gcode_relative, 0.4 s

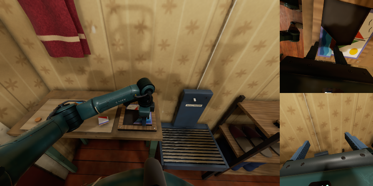R 360 -427 1266, 99 -12 -7, -12 -99 9, 110. L 459 20 822, -1 0 -100, 100 2 -1, 47. Base. Head 6 40. Camera 114 8 1290, 76 8 -64, 10 -100 0

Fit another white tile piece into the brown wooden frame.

T2 G91 G1 X-0.4 Y0.3 Z-9.3 A0.0 B-0.5 C0.0 S38.9
